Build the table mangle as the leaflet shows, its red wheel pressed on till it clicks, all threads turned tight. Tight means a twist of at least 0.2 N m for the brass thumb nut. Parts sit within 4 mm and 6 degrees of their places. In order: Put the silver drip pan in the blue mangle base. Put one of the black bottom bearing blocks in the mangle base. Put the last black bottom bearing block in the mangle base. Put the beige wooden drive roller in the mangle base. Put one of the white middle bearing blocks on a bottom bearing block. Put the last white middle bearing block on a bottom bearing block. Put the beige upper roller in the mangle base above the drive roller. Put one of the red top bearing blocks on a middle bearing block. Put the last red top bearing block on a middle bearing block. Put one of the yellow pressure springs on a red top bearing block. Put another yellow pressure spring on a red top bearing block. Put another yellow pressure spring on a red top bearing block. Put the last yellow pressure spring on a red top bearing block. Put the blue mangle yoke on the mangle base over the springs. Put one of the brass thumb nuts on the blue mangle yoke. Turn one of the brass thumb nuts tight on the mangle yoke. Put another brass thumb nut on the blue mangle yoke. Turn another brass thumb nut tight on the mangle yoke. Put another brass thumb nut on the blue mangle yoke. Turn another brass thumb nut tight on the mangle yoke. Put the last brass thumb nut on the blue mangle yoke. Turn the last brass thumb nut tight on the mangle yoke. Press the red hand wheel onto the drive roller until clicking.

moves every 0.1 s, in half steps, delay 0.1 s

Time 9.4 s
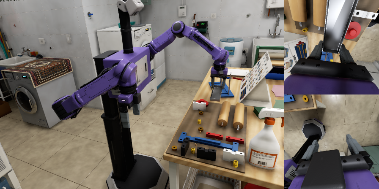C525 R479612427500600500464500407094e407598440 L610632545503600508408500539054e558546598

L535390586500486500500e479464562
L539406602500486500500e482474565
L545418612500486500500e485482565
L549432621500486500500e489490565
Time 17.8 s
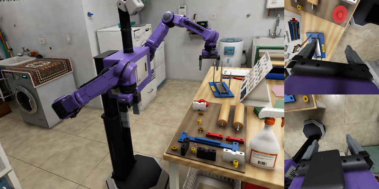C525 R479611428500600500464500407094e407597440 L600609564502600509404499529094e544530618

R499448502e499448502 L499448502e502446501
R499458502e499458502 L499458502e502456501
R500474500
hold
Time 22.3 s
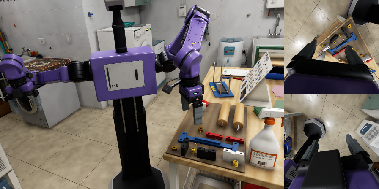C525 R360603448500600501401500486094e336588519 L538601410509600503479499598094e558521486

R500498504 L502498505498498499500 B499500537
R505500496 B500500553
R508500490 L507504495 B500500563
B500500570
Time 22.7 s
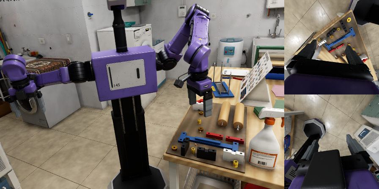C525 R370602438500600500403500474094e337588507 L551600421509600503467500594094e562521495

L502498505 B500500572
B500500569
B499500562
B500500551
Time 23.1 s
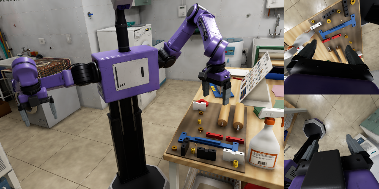C525 R391602421500600500410500456094e345588481 L571600441508600505449500586094e567521516

B500500537
L499500497 B500500519
R497500501 L497500498
R494500503 L495498497
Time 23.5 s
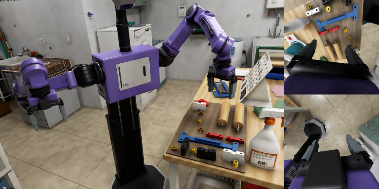C525 R401602414500600500415500448094e351588468 L579600451507600506441500581094e568521528

hold
hold
hold
hold
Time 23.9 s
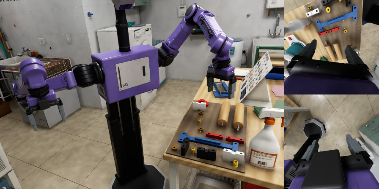C525 R400602414500600500415500448094e351588469 L578600450507600506441500581094e567521527

hold
hold
L491502491498496503500
L484508480494490506500
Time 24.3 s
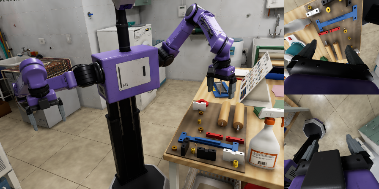C525 R400602415500600500415500448094e351588469 L578600450507600506441500581094e567521527

L473526467490482513500
L464546454487476516492
L455566445482470520500
L452580439479466521500
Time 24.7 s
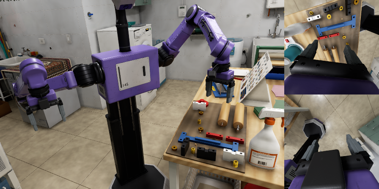C525 R400602415500600500415500448094e351588469 L574604445501600501434500575086e567522524

L451588436476464523500
L451592436474464522500e493520455
L454594438472462521500e485518453
L458596440471462518500
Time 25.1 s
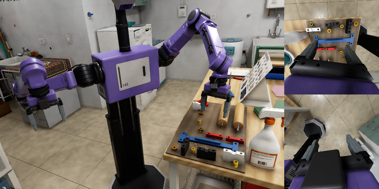C525 R400602415500600500415500448094e351588469 L567618435490599488421499561086e568526517

L459598443470462517500
L463598447469464515500e489530450
L470592456473468512500
L479582468479476509500
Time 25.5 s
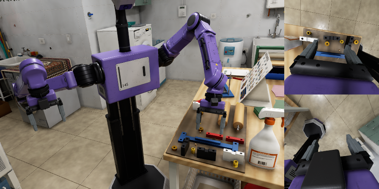C525 R400602415500600500415500448094e351588469 L560634426485594471410499544086e566530509

L487566479485484506500
L492552489
L497534496
L498520499
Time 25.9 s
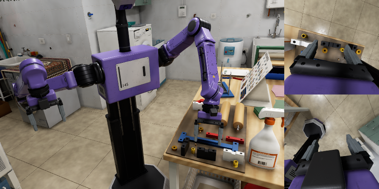C525 R400602414500600500415500448094e351588469 L558644422485592462407500536086e566535503

L500510500
L500504500
hold
hold
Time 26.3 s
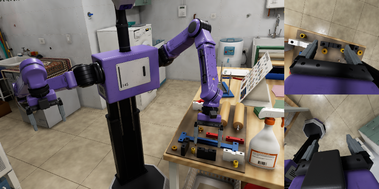C525 R400602415500600500415500448094e351588469 L558646422485591462406500535086e566536502

L502518501
L501536503501502498500
L501552503
L500556500
L500548500500500500500
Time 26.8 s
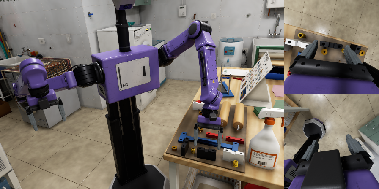C525 R400602415500600500415500448094e351588469 L558650422486592462407500536086e566538500

L500534500
hold
L499508502
hold
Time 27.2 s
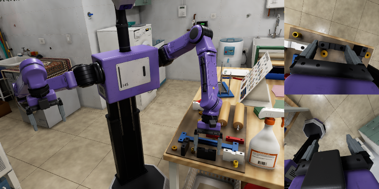C525 R400602414500600500415500448094e351588469 L558657422486592462407500536086e567543498

L499500502500500500485
L500500500
hold
hold
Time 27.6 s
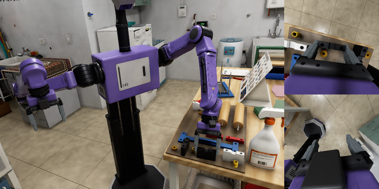C525 R400602415500600500415500448094e351588469 L558657422486592462407500536079e567543498

hold
hold
L502482501
L504460505
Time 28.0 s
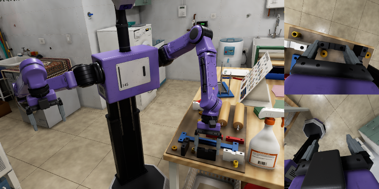C525 R400602415500600500415500448094e351588469 L558657422486592462407500536079e567543497

L516434516500498500500
L530416533500496500500
L548408557e522436583
L563408576500494500500e531438604
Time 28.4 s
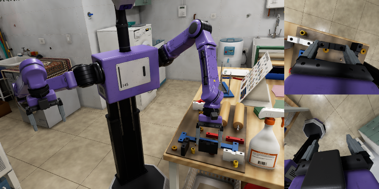C525 R400602414500600500415500448094e351588469 L561647425486591462406500535079e567537502

L575414592e535444618
L581422600502494501500e532452623
L585430607502494501500
L585436611502494501500
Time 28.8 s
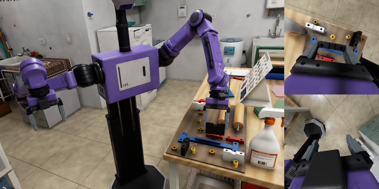C525 R400602415500600500415500448094e351588469 L572633439487591461405501532079e571527519

L584442616502494501500
L582448616502494501500
L576454614502494501500e504492624
L568460609e486488602
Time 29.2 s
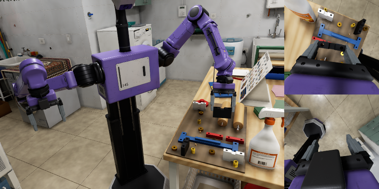C525 R400602415500600500415500448094e351588469 L585624457488591461404500529079e574523540

L557468598502496501500e446458543
L549474585503496499500e413438484
L544476573e402434450
L543474563501496498500e414448445
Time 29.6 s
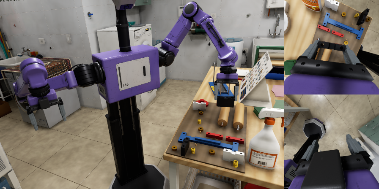C525 R401602415500600500415500448094e351588469 L594619473489591461404499527079e568518551

L547472572501496498500e424462451
L558468594498494499500e435472461
L566466615498494499500e446480470
L570464626498494499500e461486483
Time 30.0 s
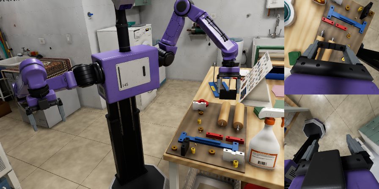C525 R400602414500600500415500448094e351588469 L602615485490592461403500524079e555511543

L567464631500494500500e479492493
L563466634500494500500e492496493
L561470637502492501500e502502485
L560472639e512506475
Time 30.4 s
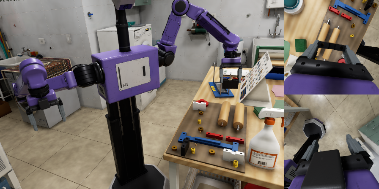C525 R400602414500600500415500448094e351588469 L612609506492591460402500521079e551509541

L557474640503494499500e522514469
L555474640503494499500e534518468
L551476643503494499500e546524471
L550478645502494501500e558532475
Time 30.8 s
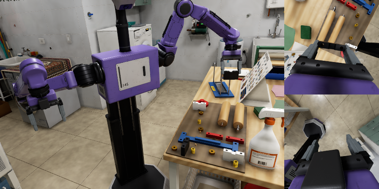C525 R400602415500600500415500448094e351588469 L621605527493591460402500518079e553510538

L546484647502494501500e569538483
L544486646502494501500e571540505
L539492639502494501500e565534532
L532496623500494500500e553528548
